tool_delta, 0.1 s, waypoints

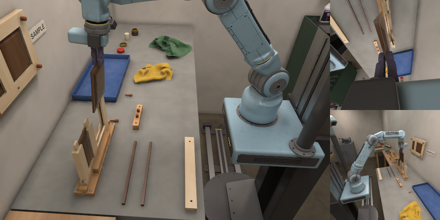R -192 375 686, -10 99 -6, -99 -10 6, 5. Base. Camera 745, 1 63 77, 100 -2 0

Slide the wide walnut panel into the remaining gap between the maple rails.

R499526500501500500495 B500500500
